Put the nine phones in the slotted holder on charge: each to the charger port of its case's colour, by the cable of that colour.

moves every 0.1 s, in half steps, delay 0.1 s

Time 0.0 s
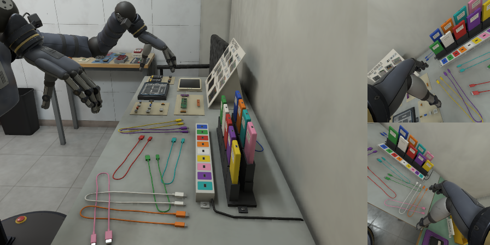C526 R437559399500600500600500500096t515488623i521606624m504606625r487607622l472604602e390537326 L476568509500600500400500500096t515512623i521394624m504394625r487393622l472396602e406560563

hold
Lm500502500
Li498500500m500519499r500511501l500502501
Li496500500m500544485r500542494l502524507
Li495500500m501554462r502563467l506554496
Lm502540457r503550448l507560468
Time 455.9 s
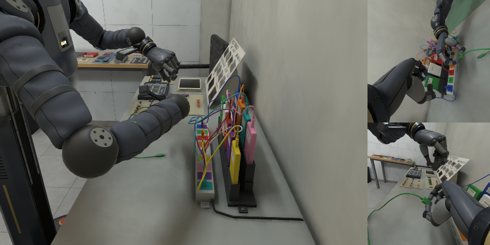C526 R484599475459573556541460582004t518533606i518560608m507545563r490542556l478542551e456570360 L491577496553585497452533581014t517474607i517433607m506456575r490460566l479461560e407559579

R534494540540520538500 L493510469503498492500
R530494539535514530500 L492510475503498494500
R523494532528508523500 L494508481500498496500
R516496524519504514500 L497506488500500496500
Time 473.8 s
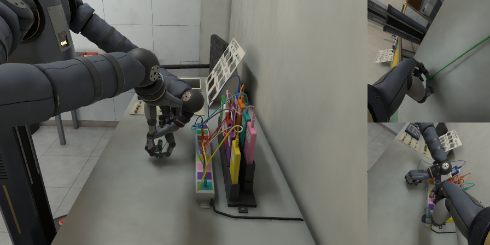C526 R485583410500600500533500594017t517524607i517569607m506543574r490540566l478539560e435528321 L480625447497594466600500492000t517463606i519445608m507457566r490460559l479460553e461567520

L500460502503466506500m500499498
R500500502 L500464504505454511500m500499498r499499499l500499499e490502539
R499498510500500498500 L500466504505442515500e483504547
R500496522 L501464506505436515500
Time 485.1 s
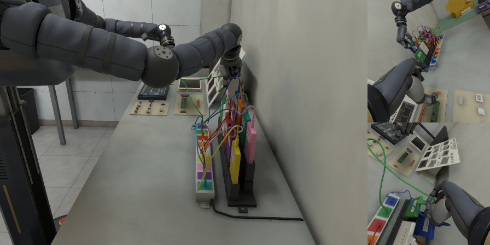C526 R539581494507600498516500599000t517538607i519552609m507546561r490544555l478543550e486540408 L488587549503597475450523583045t515494620i515413621m506456574r490460566l479461560e399540588

hold
L500500500
hold
R500500500500498496500
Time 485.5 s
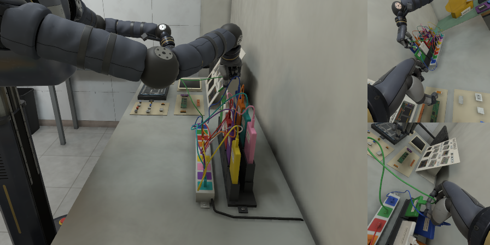C526 R539581494507600498517500599000t517538607i519552609m507545562r490544555l478542551e486540408 L488587549502597475450523583045t515494620i515413621m506456574r490460566l479461560e400540588

R498498500501498486500
R498500500500498478500
R496500500499498472500
R496500500499498468500
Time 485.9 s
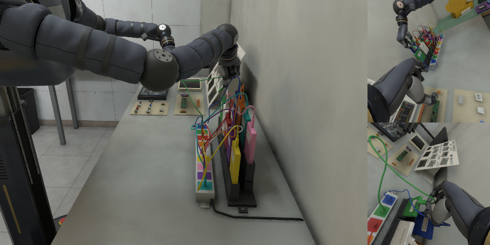C526 R539581494518598499515499599000t517538607i519552609m507545562r490544555l478542551e486542403 L488587549502597475450523583045t515494620i515413621m506456574r490460566l479461560e400540588

R496502500501496466500
R496502500501496466500
R496502498501496466500
R496502500501496466500e494512475
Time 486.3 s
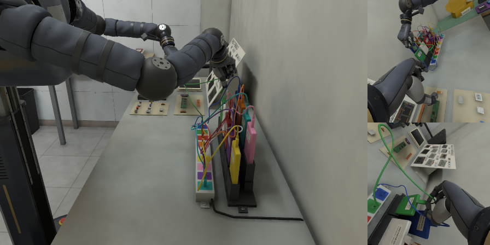C526 R539580494542591500512495599000t517538607i519552609m507545562r490544555l478542551e485546397 L488587549502597475450523583045t515494620i515413621m506456574r490460566l479461560e400540588

R496502500499496466500
R496502500499498466500
R498504498501498466500
R498502500501496468500
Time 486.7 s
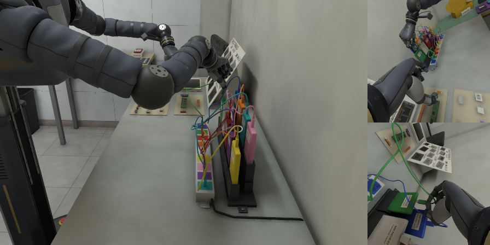C526 R539581494564577501508492599000t517538607i519552609m507545562r490544555l478542551e483550393 L488587549502597475450523583045t515494620i515413621m506456574r490460566l479461560e400540588

R498502500501496474500
R500500500500498482500
R500502498499500490500
R500500500501500494500
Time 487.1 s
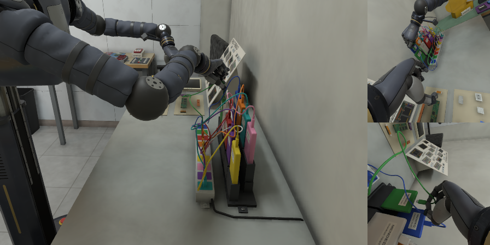C526 R539580494576565502505491599000t517538607i519552609m507545562r490544555l478542551e481554392 L488587549502597475450523583045t515494620i515413621m506456574r490460566l479461560e400540588

hold
hold
hold
hold
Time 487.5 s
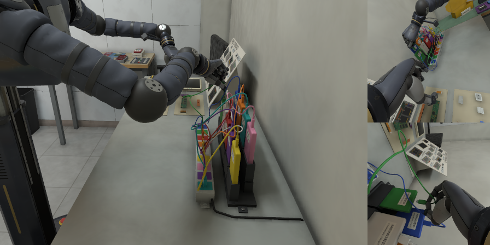C526 R539580494577564503504491599000t517538607i519552609m507545562r490544555l478542551e480554392 L488587549502597475450523583045t515494620i515413621m506456574r490460566l479461560e400540588

hold
hold
R500502500498498500500
R500506500496496500500
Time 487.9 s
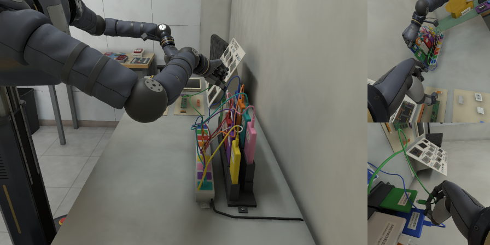C526 R539581494577564503504491600000t517538607i519552609m507545562r490544555l478542551e480554392 L488587549502597475450523583045t515494620i515413621m506456574r490460566l479461560e400540588

R500510498498496500500
R500510498
R498512498
R498510500
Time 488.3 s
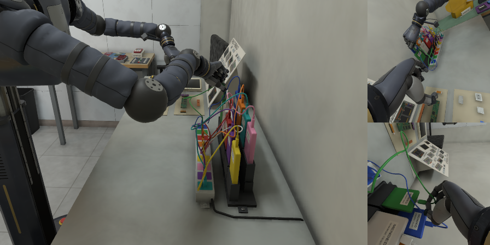C526 R539582494577564504502492600000t517538607i519552609m507545562r490544555l478542551e480554392 L488587549502597475450523583045t515494620i515413621m506456574r490460566l479461560e400540588

R500514500
R500516498t502516491i503485489m500500501r500500501
R500516498t503518489i504483487
Rt503520487i504481485
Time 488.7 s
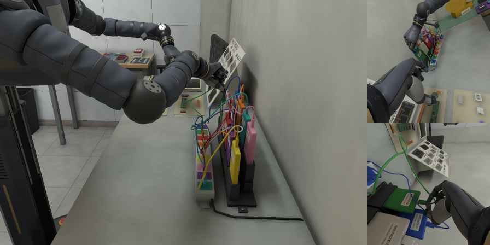C526 R539583494577563504502491600000t517538607i519552609m507545562r490544556l478542551e480555392 L488587549503597475450523583045t515494620i515413621m506456574r490460566l479461560e400540588

Rt504522484i505479482
Rt504524482i506477480
Rt504525481i506476479
hold
R502516496
R502518496
R505522494
R505526494
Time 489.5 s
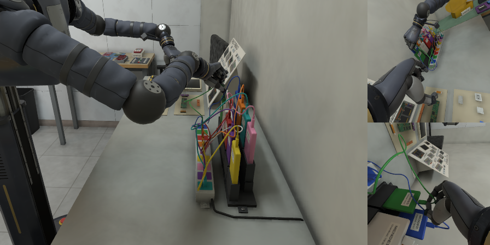C526 R539583494577563504502491600000t517538607i519552609m507545562r490544556l478542551e480555392 L488587549503597475450523583045t515494620i515413621m506456574r490460566l479461560e400540588

R503528494
R503526494
R503528494
hold
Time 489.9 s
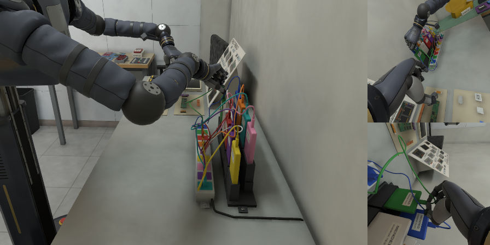C526 R539584494577563505501491600000t517538607i519552609m507545563r490544556l478542551e479556391 L488587549503597475450523583045t515494620i515413621m506456574r490460566l479461560e400540588

hold
hold
R503522494t504522485i505480483m500500501r500499501l500500501
R502516496t502509493i502494492m500498504r500499502l500500503
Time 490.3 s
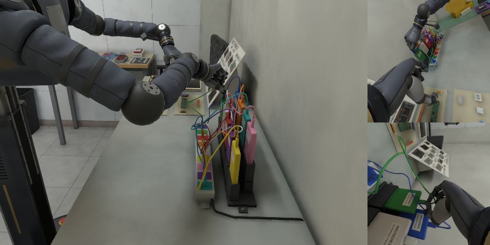C526 R539584494577563505501491600000t517538607i519552609m507545563r490544556l478542551e479556391 L488587549503597475450523583045t515494620i515413621m506456574r490460566l479461560e400540588

R504514496t501494500i499510498m500497507r500496506l501498506
R502510496t500488500i498515499m500500506r500498505l501498507
R500502498t500485502i497515501m500500508
R502492498i498508501m499502509r500500502l500499503
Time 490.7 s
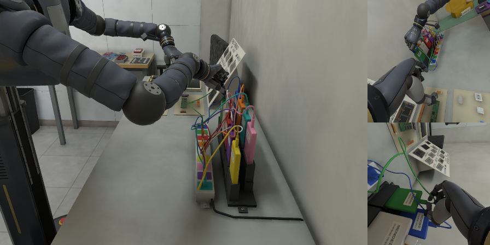C526 R539585493577564504502492600007t517531606i518564607m507543569r490540562l479540558e479556391 L488587549502597475450523583045t515494620i515413621m506456574r490460566l479461560e400540588

R504480500t500497500i500502500m499501509r500500502
R506470501t500501499i500499500r500500502
R506456503m500501502r500500502
R504448504t500501500m500500499r500500502
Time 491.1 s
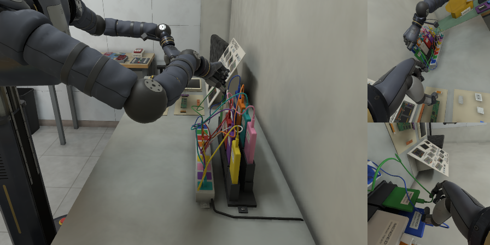C526 R540580493577564503502492600016t517526606i517569607m506544578r490540564l478539560e481552391 L488587549502597475450523583045t515494620i515413621m506456574r490460566l479461560e400540588

R498440504m500500497
R488438503e516466498
R462446498502506504500m500500498
R434462494505510513500
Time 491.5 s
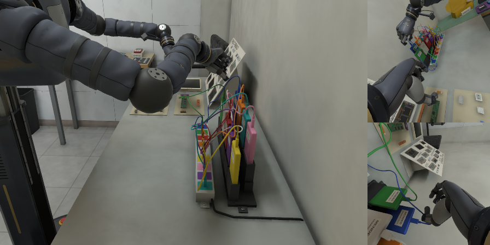C526 R539568494577564503502492600015t517526606i517568607m506544575r490540566l478539560e484547391 L488587549502597475450523583045t515494620i515413621m506456574r490460566l479461560e400540588

R411470485506516519500
R402474474508522523500
R401480462510524525500
R406488453509524527500
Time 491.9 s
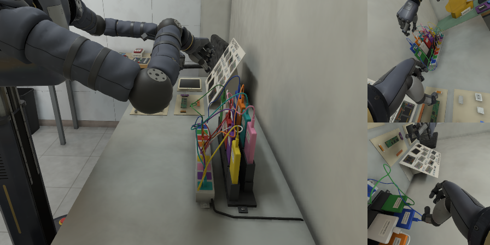C526 R519562490567574498516488598014t517526606i517568607m506544575r490540566l478539560e482550390 L488587549502597475450523583045t515494620i515413621m506456574r490460566l479461560e400540588

R418496450508520523500e488518483
R432500455504516518500e492512481
R449502465503510512500
R466502477501506508500
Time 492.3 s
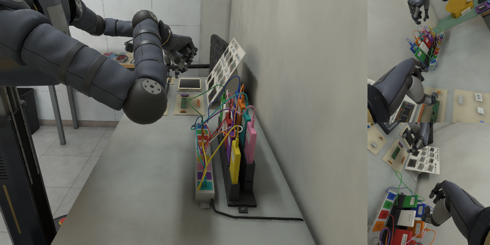C526 R503561480555583495531486594014t517526606i517568607m506544575r490540566l478539560e480554386 L488587549502597475450523583045t515494620i515413621m506456574r490460566l479461560e400540588

R483500488
R494500495
hold
hold
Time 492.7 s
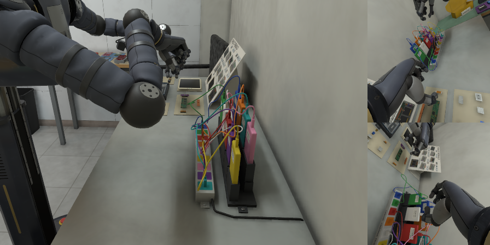C526 R499561478553585494533486593014t517526606i517568607m506544575r490540566l478539560e480554385 L488587549502597475450523583045t515494620i515413621m506456574r490460566l479461560e400540588

hold
hold
hold
R496500478502502502500
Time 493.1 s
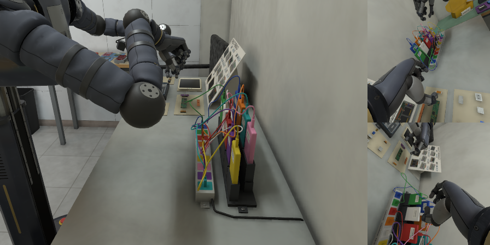C526 R499561478553585494533486593014t517526606i517568607m506544575r490540566l478539560e480554385 L488587549502597475450523583045t515494620i515413621m506456574r490460566l479461560e400540588

R493500453502506504500
R491502425503510508500
R493502405505512515500
R508502392508518521500
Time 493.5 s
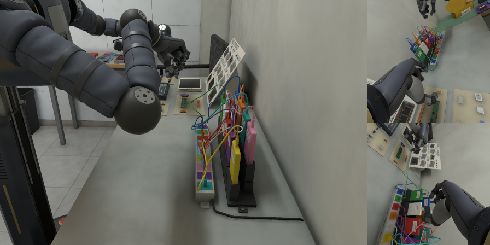C526 R498562466548587493538486591014t517526606i517568607m506544575r490540566l478539560e475555372 L488587549502597475450523583045t515494620i515413621m506456574r490460566l479461560e400540588

R523504388510522525500
R523506384510522525500
R513508383508522525500
R501510382508522523500e426464392
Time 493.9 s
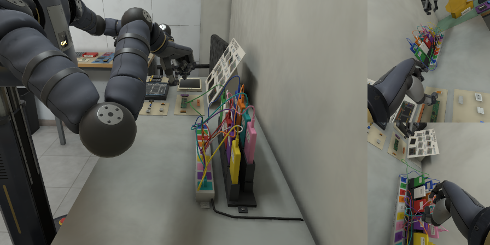C526 R501563442532595494554488584014t517526606i517568607m506544575r490540566l478539560e463553350 L488587549502597475450523583045t515494620i515413621m506456574r490460566l479461560e400540588

R491512383508520523500
R479516383508520521500
R469516386506518519500
R461516390506516519500
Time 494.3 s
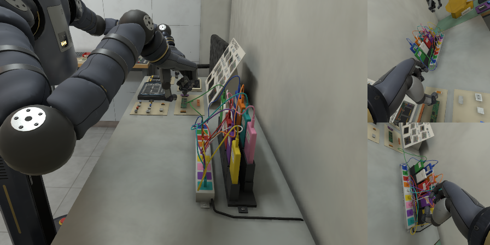C526 R497566417515599496567493574014t517526606i517568607m506544575r490540566l478539560e442541327 L488587549502597475450523583045t515494620i515413621m506456574r490460566l479461560e400540588

R454516397504514517500
R446516414505512515500
R446514430503510512500
R459510448501508508500
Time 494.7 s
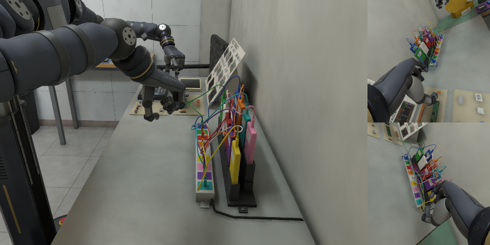C526 R486569397504600499574498567014t517526606i517568607m506544575r490540566l478539560e419510316 L488587549502597475450523583045t515494620i515413621m506456574r490460566l479461560e400540588

R478506462502506504500
R492504479
R499502492
R500500498
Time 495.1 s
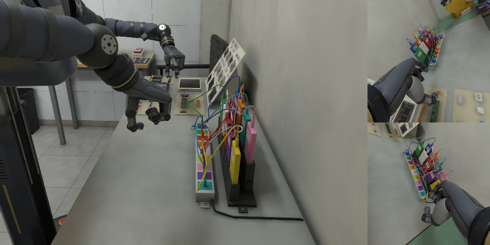C526 R482571391501600500577499564014t517526606i517568607m506544575r490540566l478539560e413499317 L488587549503597475450523583045t515494620i515413621m506456574r490460566l479461560e400540588

hold
hold
hold
hold
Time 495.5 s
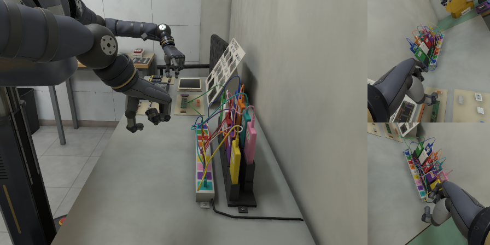C526 R482571391501600500577500564014t517526606i517568607m506544575r490540566l478539560e413498317 L488587549503597475450523583045t515494620i515413621m506456574r490460566l479461560e400540588

hold
hold
hold
hold
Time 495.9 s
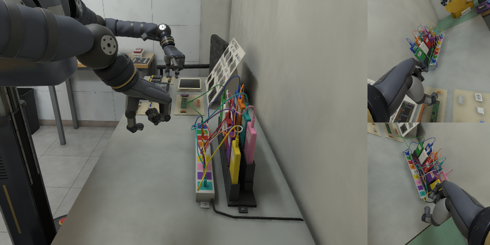C526 R482571391501600500577500564014t517526606i517568607m506544575r490540566l478539560e413499317 L488587549502597475450523583045t515494620i515413621m506456574r490460566l479461560e400540588

done
